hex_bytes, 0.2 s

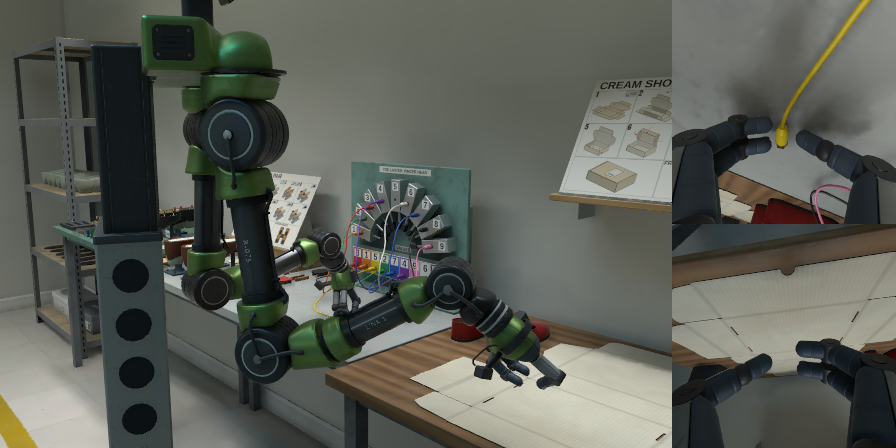R 328 440 977, 46 81 36, -62 0 79, 23, tips 0 -20 130, 12 20 130, -12 20 130. L 39 554 1648, 20 94 -26, 42 15 89, 22, tips 0 20 130, 12 -19 130, -12 -19 131. Base. Camera 564, 0 17 99, 100 1 0

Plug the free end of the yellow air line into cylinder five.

800800800800800800D188008008008008008008008008007C37F182A7F57FC7D7D33800800800800800800800800800800800800
